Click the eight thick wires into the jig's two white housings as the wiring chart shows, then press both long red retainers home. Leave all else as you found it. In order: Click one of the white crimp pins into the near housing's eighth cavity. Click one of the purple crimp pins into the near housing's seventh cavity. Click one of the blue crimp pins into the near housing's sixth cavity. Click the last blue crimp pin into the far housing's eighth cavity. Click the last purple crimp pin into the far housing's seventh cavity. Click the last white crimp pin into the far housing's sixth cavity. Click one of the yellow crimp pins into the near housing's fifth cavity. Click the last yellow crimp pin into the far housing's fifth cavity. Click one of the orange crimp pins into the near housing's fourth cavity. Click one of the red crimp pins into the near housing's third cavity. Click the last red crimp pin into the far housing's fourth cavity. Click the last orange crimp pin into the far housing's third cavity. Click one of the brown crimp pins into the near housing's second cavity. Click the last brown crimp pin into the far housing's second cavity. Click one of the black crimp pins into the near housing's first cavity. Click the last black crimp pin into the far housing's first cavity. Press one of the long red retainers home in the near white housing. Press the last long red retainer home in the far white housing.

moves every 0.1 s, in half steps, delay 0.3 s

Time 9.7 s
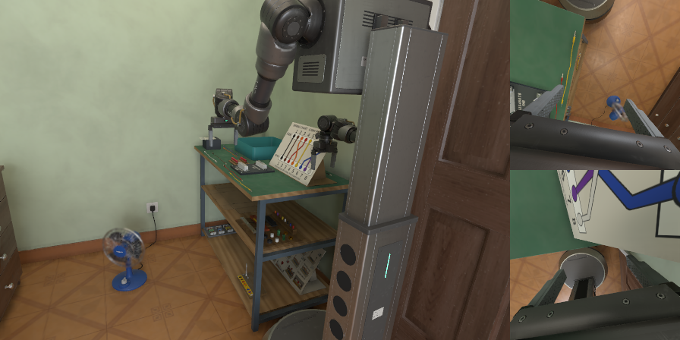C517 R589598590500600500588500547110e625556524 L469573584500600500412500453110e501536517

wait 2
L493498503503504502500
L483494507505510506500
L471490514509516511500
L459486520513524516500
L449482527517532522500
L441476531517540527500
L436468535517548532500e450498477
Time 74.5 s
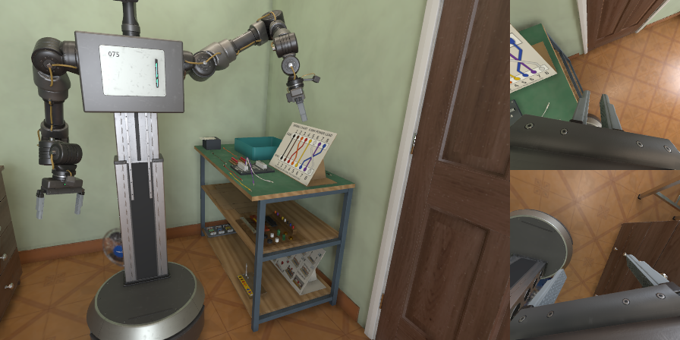C517 R340620480487598482449478417110e299574546 L556537549533594494481500402020e521440604

L502500501 B544502542
B549502548
B554503551
R503500500 L500502500 B559503555
B563503560
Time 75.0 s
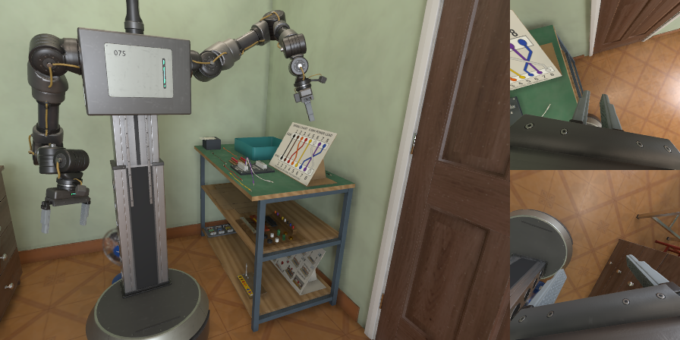C517 R362620456489598481462478410110e312574516 L565537556534594499496500400020e522440606

B566504562
L502500501 B570504567
B572505568
B573505569
B574505570
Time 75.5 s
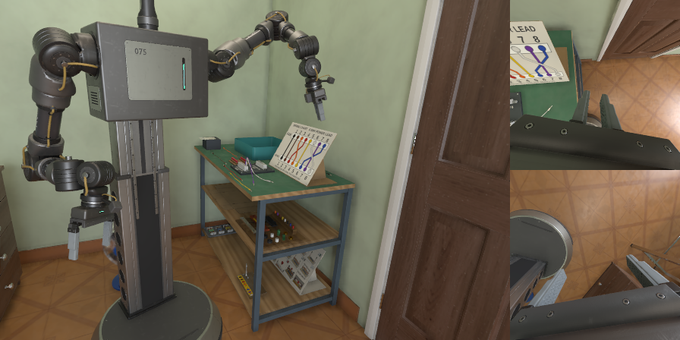C517 R402620425494598479483478404110e340575472 L577537567533594506518500402020e525441607

B575505570
B575505571
B575505571
B573505569
B571505568
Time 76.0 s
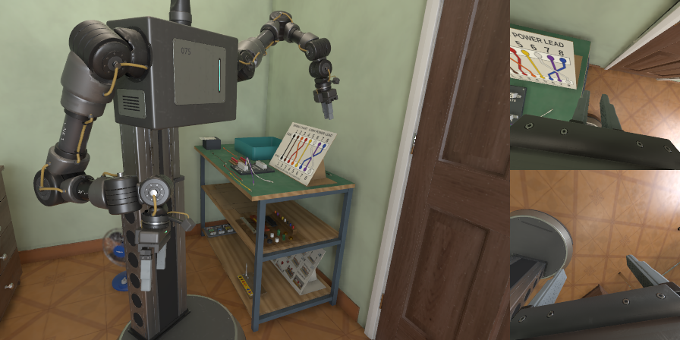C517 R457621401500598478508478403110e384575431 L589537585531594515543500410020e528440609

B569505565
B566504561
B562504557
B558504555
B554504551
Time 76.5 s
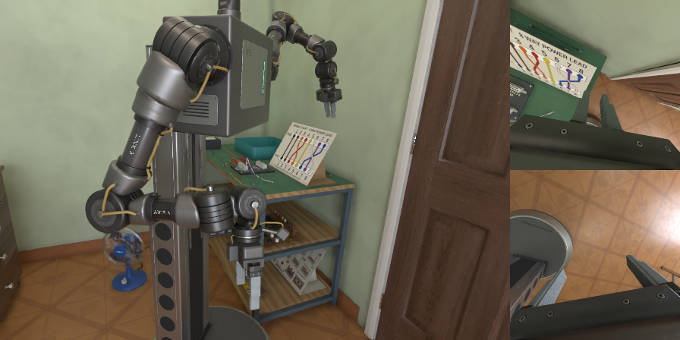C517 R513621392505598479532478408110e435575403 L595537603526594522564500423020e530440612

L499500502 B549503545
B544502539
B538502534
B532502529
L498498499 B525501522
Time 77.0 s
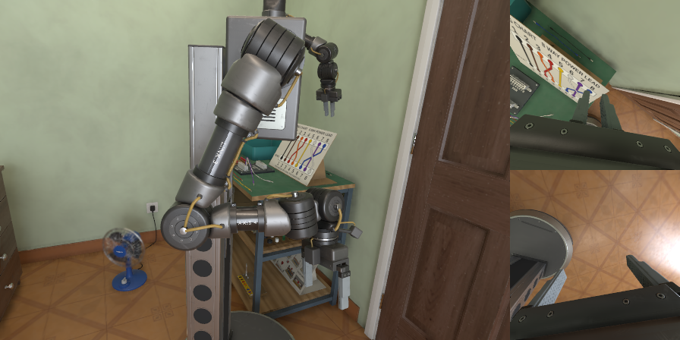C517 R555621396509598480549478415110e476575392 L597537618521594526577500437020e531441614

R496498499 B519501514
L500498497 B513501510
R497500498
hold
hold
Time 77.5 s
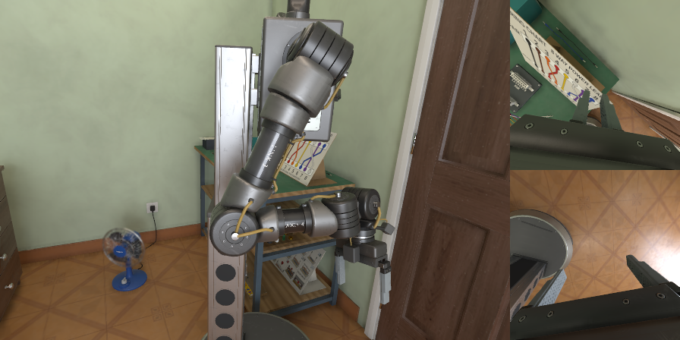C517 R573620399510598481556478420110e495574389 L597537624519594528582500443020e532440615

hold
hold
hold
hold
hold
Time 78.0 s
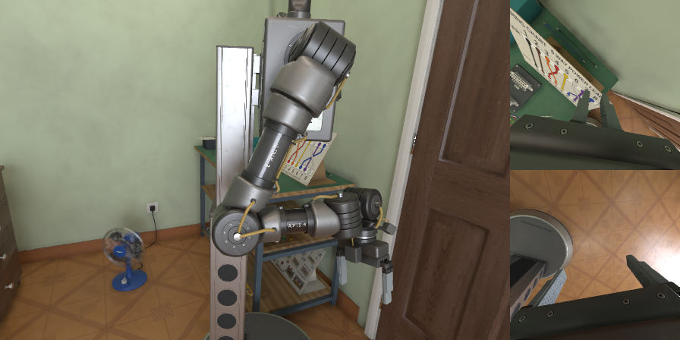C517 R573620399511598481555478420110e495574389 L597537624519594528582500443020e532440615

hold
hold
hold
L527502521482494497504 B500500500
L549510545467486494511
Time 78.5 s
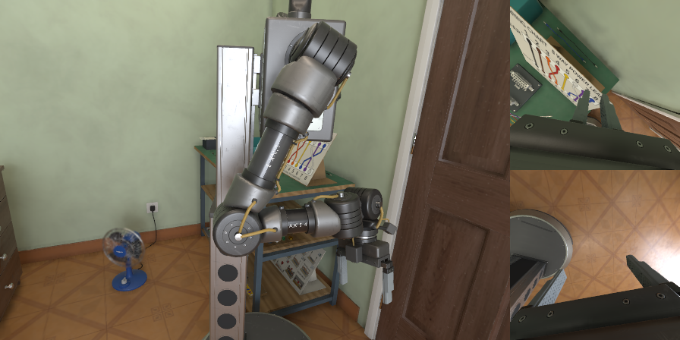C517 R573620399511598481556478420110e496574389 L597537624519594528582500443020e532440615

L557542568461476492500
L551578580467466491516
L539600587473462490500
L527606586481460489505
L517606586488458489500
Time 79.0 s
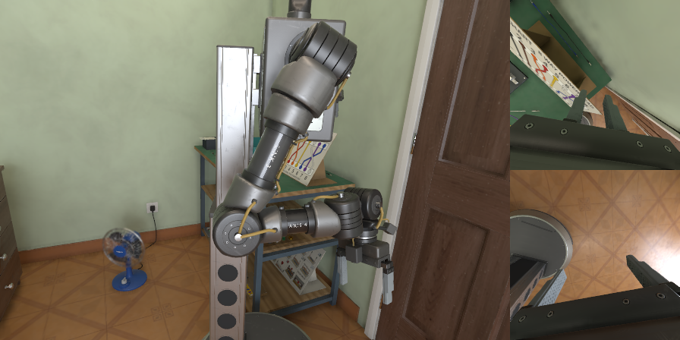C517 R573620399511598481556478420110e495574389 L607544636521597509590484459037e536453621

L509606587494456488506
L505608587499456492500
L499612585503454495506
L488616575507452505500
L480618559510450514507
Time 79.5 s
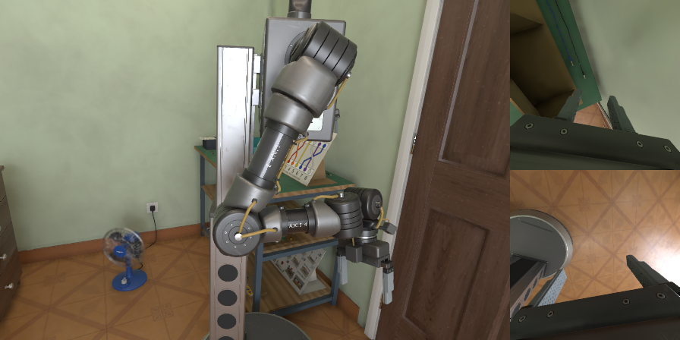C517 R573620399511598481556478420110e495574389 L611571658527596506596473495048e542480628

L475616529512450528500
L474606506515454538503
L473590476518464547500
L471574458520474551500
L480556469515486538500
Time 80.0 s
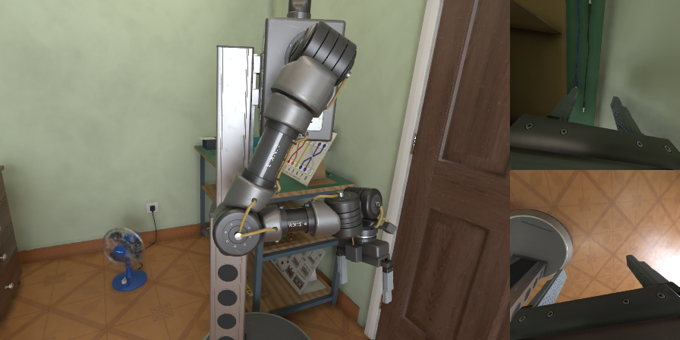C517 R573620399511598481556478420110e496574389 L606600670507598520593486533064e554514623

L490542490
L495524504
hold
hold
hold
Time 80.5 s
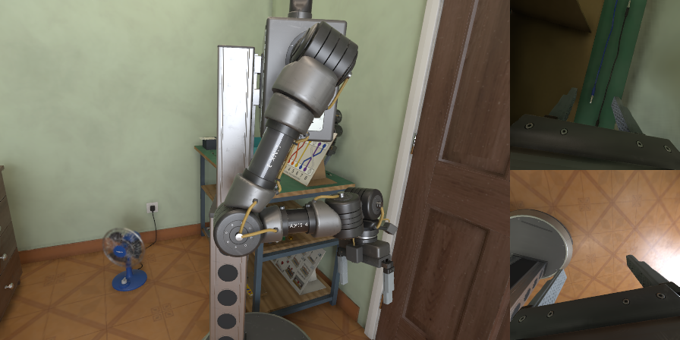C517 R573620399511598481556478420110e496574389 L602614665480594528590505544064e568525615

hold
hold
hold
Le506488502
hold
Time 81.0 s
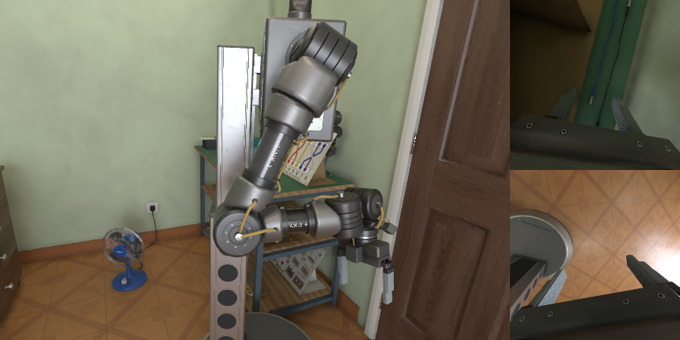C517 R573620399511598481556478420110e496574389 L602614665480594529590505544064e568525615

Le512480504
hold
Le512480504
hold
Le510480503
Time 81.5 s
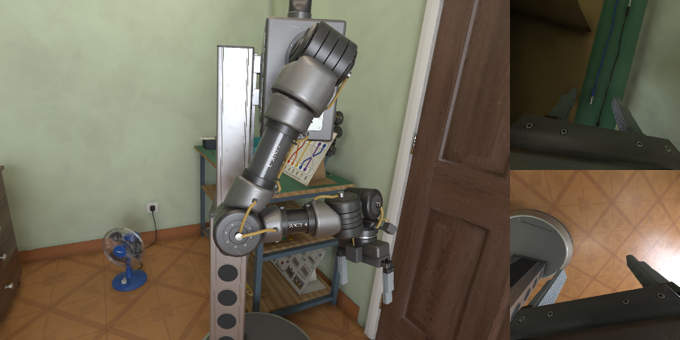C517 R573620399511598481556478420110e496574389 L602614665481594529590505544064e570522615

Le510480503
hold
Le507484500
Le512480501
hold
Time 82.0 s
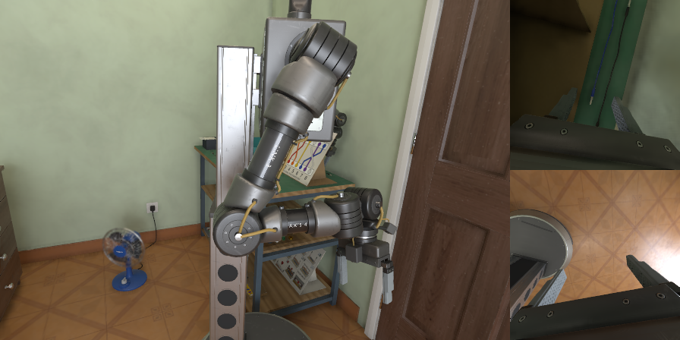C517 R573620399511598481556478420110e495575389 L602614665480594529590505544064e572518616

Le510484500
Le513480499
hold
hold
hold
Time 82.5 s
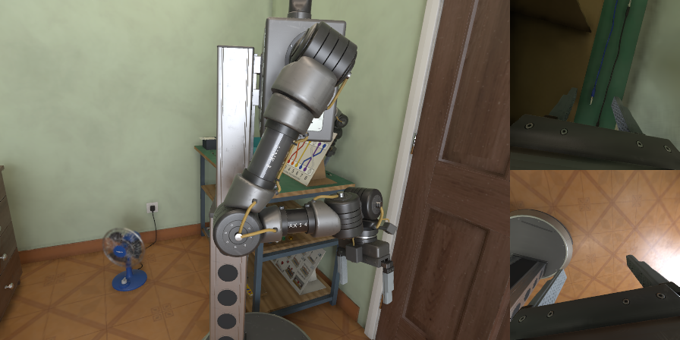C517 R573620399511598481556478420110e496574389 L602614665480594529590505544064e575513616

hold
L494520505500504500460
L489538509500508500460
L490540510500506500460
L493530510500502500460
L495522507
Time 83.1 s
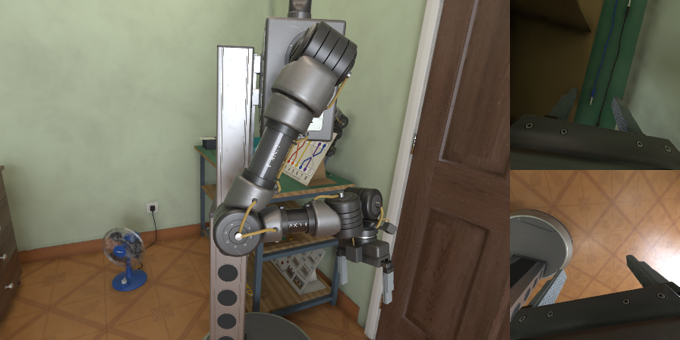C517 R573620399511598481556478420110e496574389 L601616665481594529590505543062e576516615

L498514503
L499508502
hold
hold
L500502500500500500486
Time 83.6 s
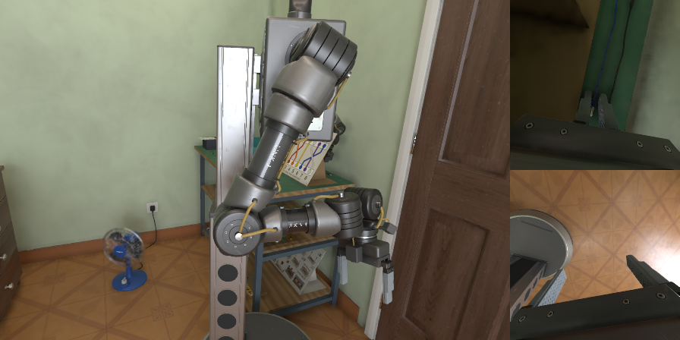C517 R573620399511598481556478420110e496574389 L600623667481594529591505541014e578521612

hold
hold
hold
hold
hold
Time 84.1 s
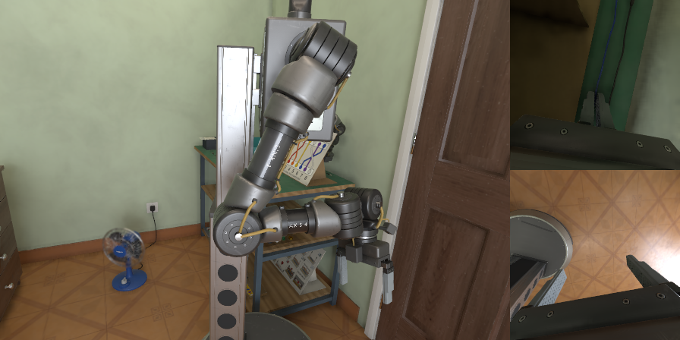C517 R573620399511598481556478420110e496574389 L600623667482594529591505541005e578521612

L506472499495502494500
L513440495490504486500
L525406479483504478500
L536392457481502474500
L545384441481500472500
L549386434481498474500
L550390430483496476500
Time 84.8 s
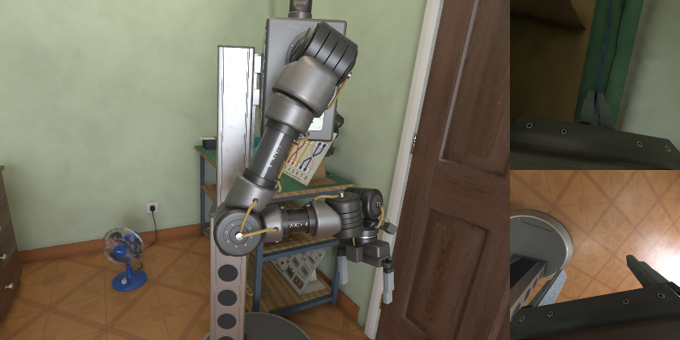C517 R573620399511598481556478420110e496574389 L604610665492597522592499539005e565506622

L552392427482494477500
L552402417480492476500
L553414405479492475500
L554424393477490477500
L552432389475490477500
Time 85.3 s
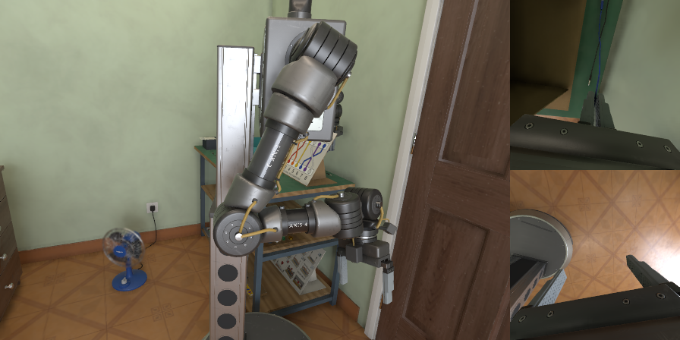C517 R573620399511598481556478420110e496574389 L616582648513599508589485543005e550493627

L552434385472488477500
L545436382468488480500
L523440379467490481500
L493446375464492482500
Re499500502 L453454376463492486500e420490502
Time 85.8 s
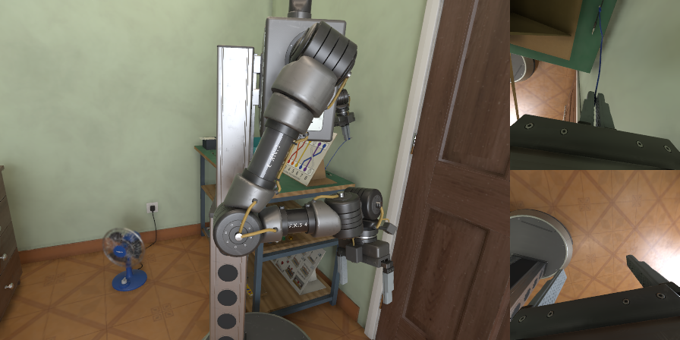C517 R573620399511598481556478420110e496574389 L628564621533594491581477555005e545490628

L422464386465494490500
L398472398467496494500
L381482415471498499500
L372488438477502505500
L366494461483504510500e379488470
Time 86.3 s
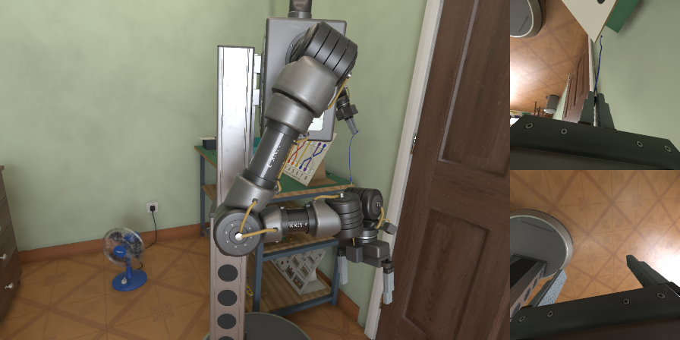C517 R573620399511598481556478420110e496574389 L620553592545584469574485566005e526487628

L365498497491506516500
L368500526498506520500
L377502555506506526500
L387506572512506528500
L393508581518508530500e472460480
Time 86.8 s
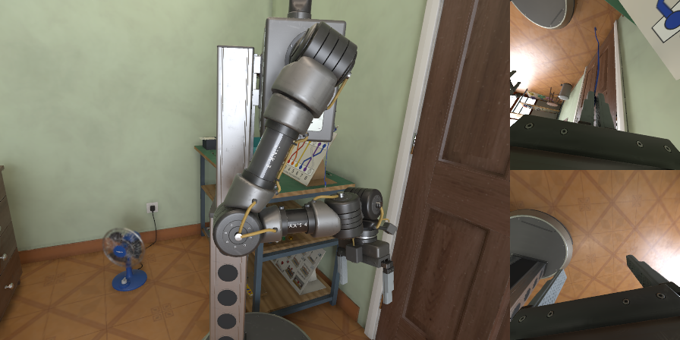C517 R573620399511598481556478420110e495575389 L588551583539581457575499566005e497482620

L394510587522508531500e483458483
L396516591528506533500e500436486
L398522595534504534500e511426488
L400524596538504532500e515434489
L402526597541504532500e517440490
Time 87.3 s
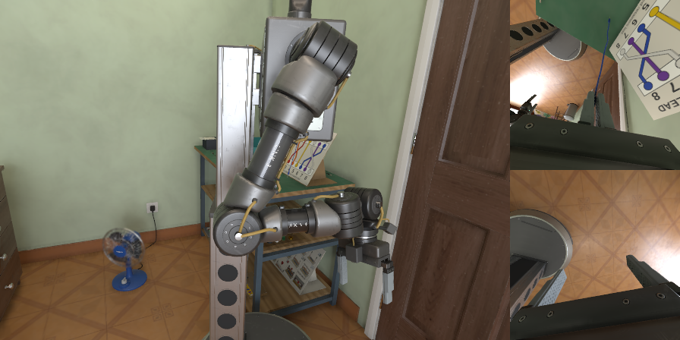C517 R573621399511598481556478420110e495575389 L560552601516593467578509562005e490470615

L398528599543502533500
L401532594544502531500
L421556569543502526500
L449582540541500522500
L495602497527500514500
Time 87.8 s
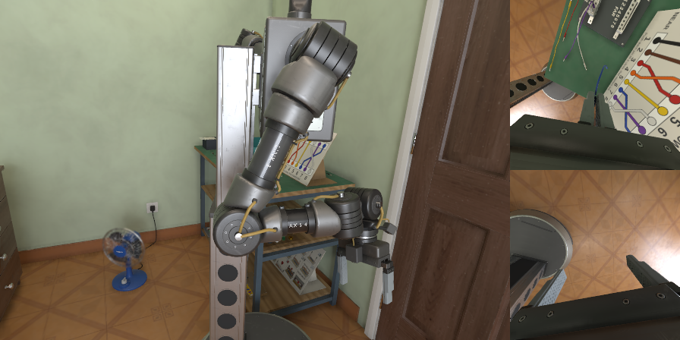C517 R573620399511598481556478420110e495574389 L535559625489599499577509563005e493458613

L531610463511500508500
L551612446505500503500
L553610439
L551608438502500501500
L551606438
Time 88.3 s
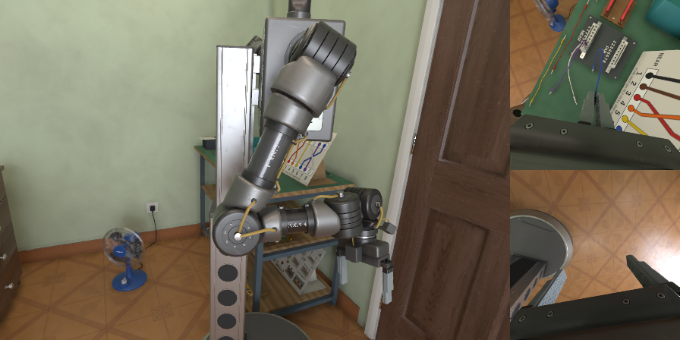C517 R573620399511598481556478420110e495574389 L531581628476595521576505565005e511472624

L556600435500500503500
L558590433
L554574438
L545558446
L532540462
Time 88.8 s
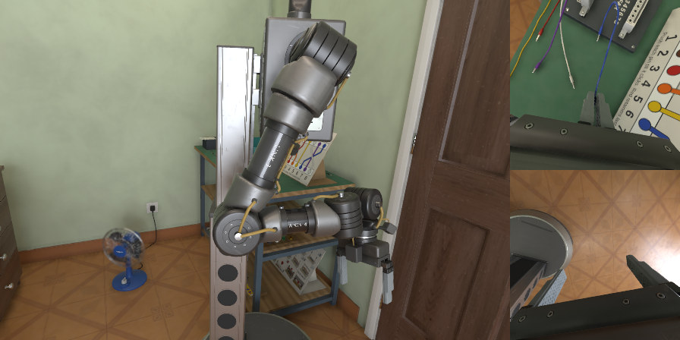C517 R573620399511598481556478420110e495574389 L544608612475594522576505565005e542497628

L521528473e545530485
L512520486e530518489
L509514491500500500500e517514493
hold
hold
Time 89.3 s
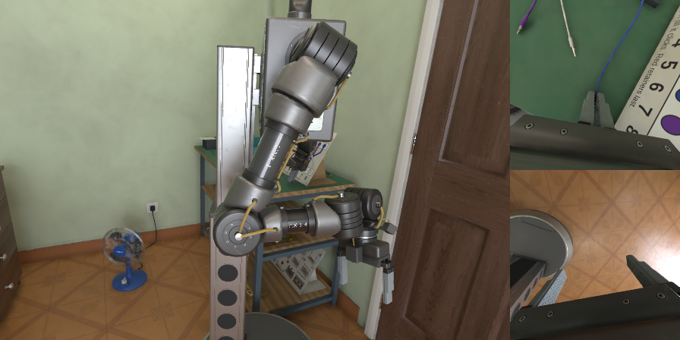C517 R573620399511598481556478420110e495574389 L553620601474594523576505565005e556509624

L500500500
hold
hold
hold
hold
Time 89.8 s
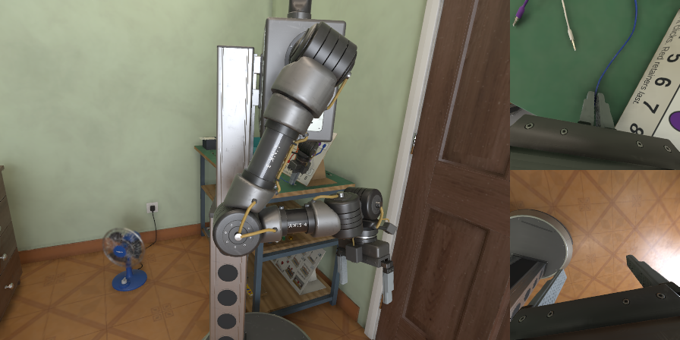C517 R573620399511598481556478420110e495575389 L554622601474594523576505565005e557510623

hold
hold
hold
hold
hold
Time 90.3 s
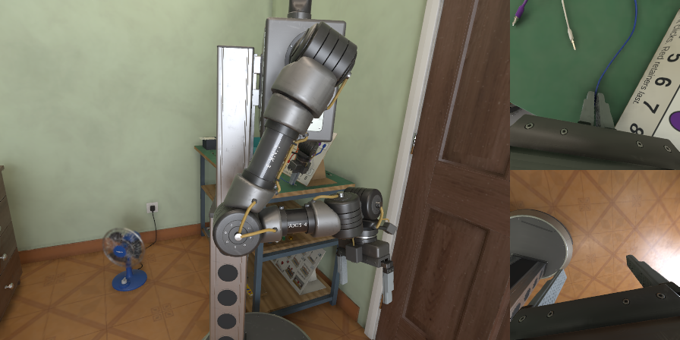C517 R573620399511598481556478420110e495575389 L554622601474594523576505565005e557510623

hold
L500498500500500500511
hold
hold
hold
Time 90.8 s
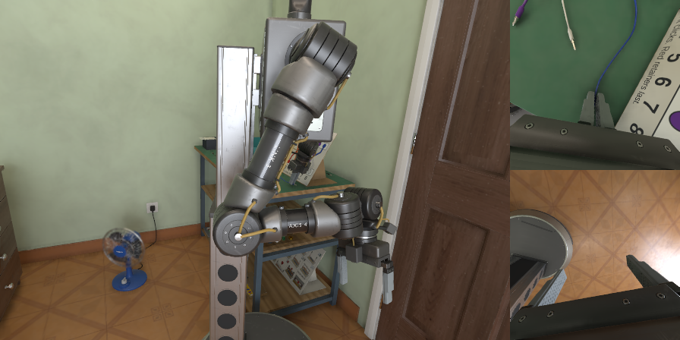C517 R573620399511598481556478420110e495575389 L554622601474594523576505565005e557510624

hold
hold
L509488487491498509500
L526462464475496524500
L552440448468498524500
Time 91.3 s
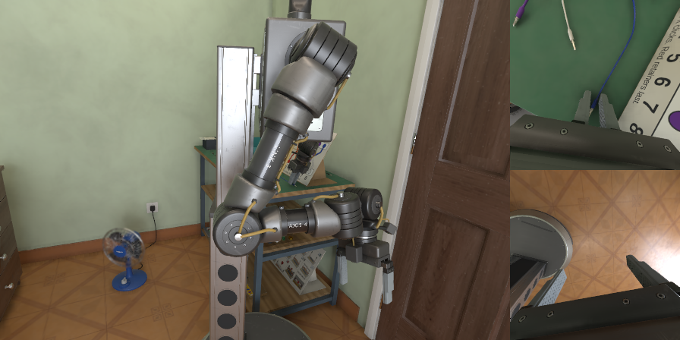C517 R573620399511598481556478420110e495575389 L554622601474594523576505565016e556510624

L575432446474506509500
L594434454486518485500
L602436464499526463500
L606438479512532445503
L603438490520536433500
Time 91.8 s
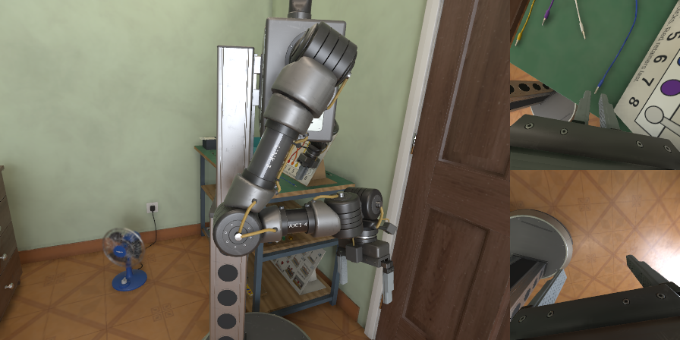C517 R573620399511598481556478420110e495575389 L566610591465593506576524561016e562506623

L601436496522534432504
L597434495519528435500
L585438491513516448500
L576442483504504466500
L566454473492488487500e551486490
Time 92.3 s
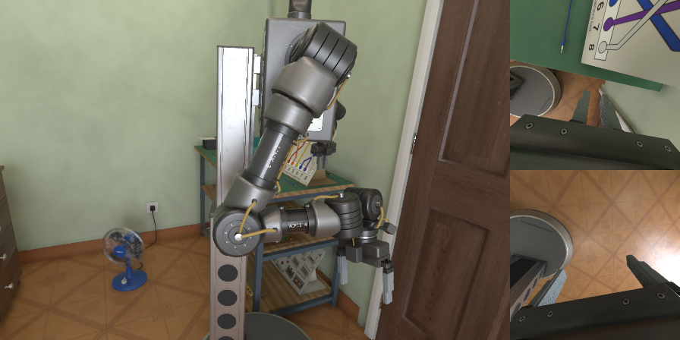C517 R573620399511598481556478420110e495575389 L591594587517596520590476537020e559501625

L553470467482474504500e569476483
L536492474483474510500e556474486
L519516487490486507500e530490489
L507526497
hold
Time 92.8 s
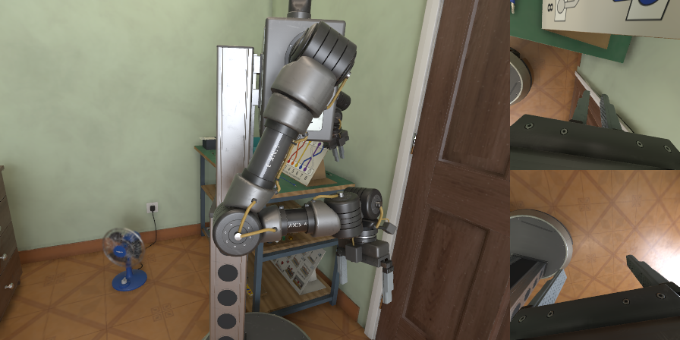C517 R573620399511598481556478420110e496574389 L608583581532593519582463544020e569497622

hold
hold
hold
L500500500
hold
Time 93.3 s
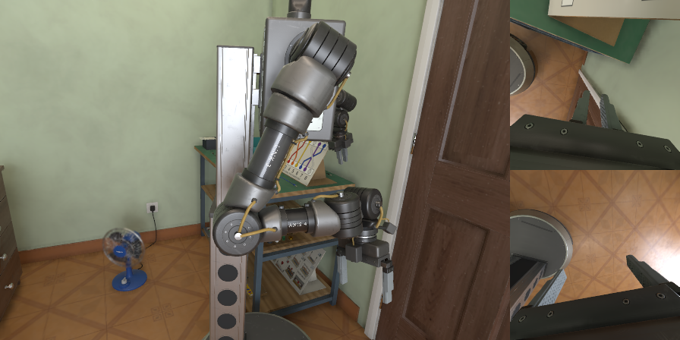C517 R573620399511598481556478420110e495574389 L609586580529594518581466548020e570498621

B497500497
B492500491
B487500483
B481500475
L498498499 B474501468
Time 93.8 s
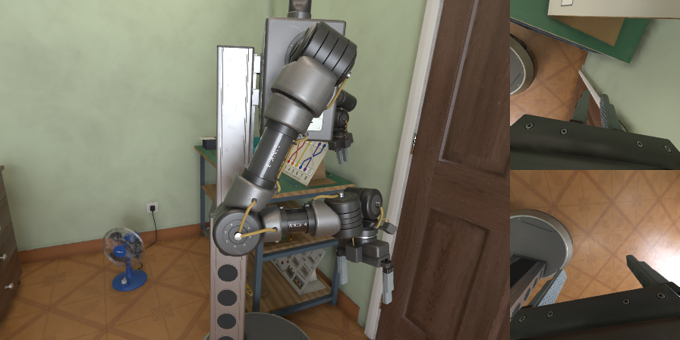C517 R572621399510598481555478420110e493574389 L609587580529594517581466547020e570498621

B468501461
R496500499 L498498499 B463501455
L498498499 B458502449
B454502442
B449503437
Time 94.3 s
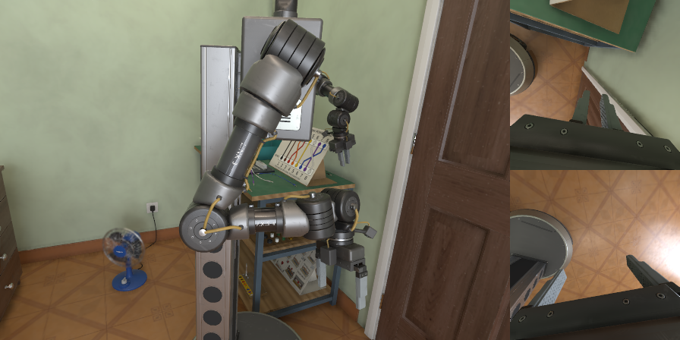C517 R551621394508598480546478414110e469574394 L609587570531594514586466538020e574498614

B445503433
R497498500 B441504428
L500500500 B438504424
B436505422
B434505419
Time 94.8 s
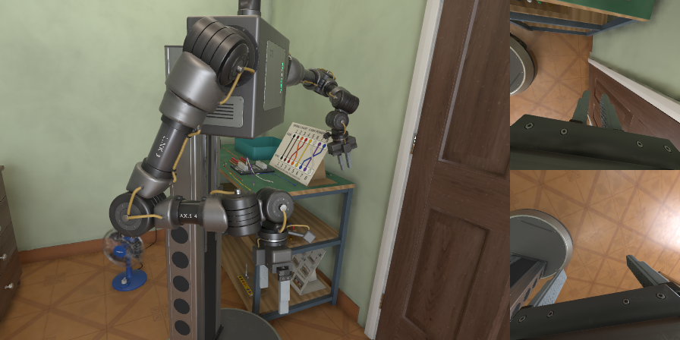C517 R507621391503598478525478406110e425574411 L603586549533594507592466518020e580498599

B432505417
B431506416
B430506414
B429506415
B430506417
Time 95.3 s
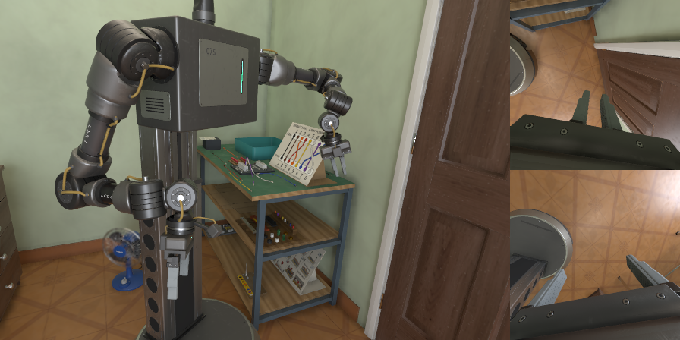C517 R450621403497598478496478402110e377574446 L588586525534594497593466489020e582498579

B432506417
B434506420
B435505423
B438505426
B441505428
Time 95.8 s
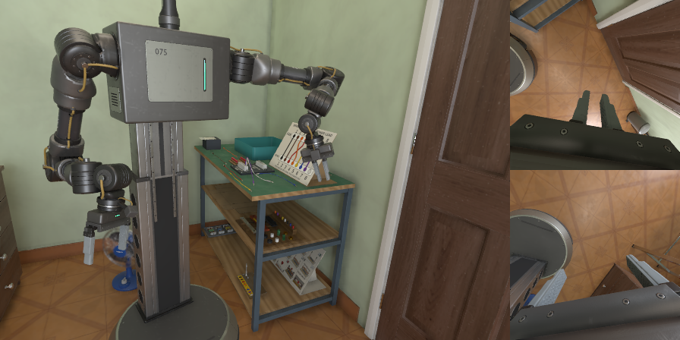C517 R396620433490598480466478409110e341574497 L566586506531594486585466460020e577498559

B445504433
B448504439
L503502500 B453503443
B458503450
L502500501 B463502456
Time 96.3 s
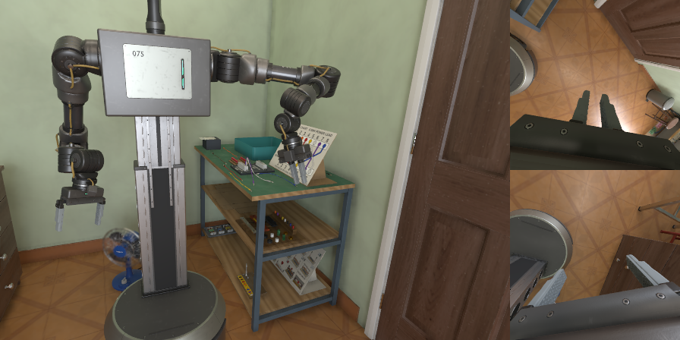C517 R360620472486598484443478421110e324574547 L543586496526594478572466439020e568498545

R501500498 B468502463
R502500497 B473502470
L501502498 B479501478
B486501487
L503502500 B492501492
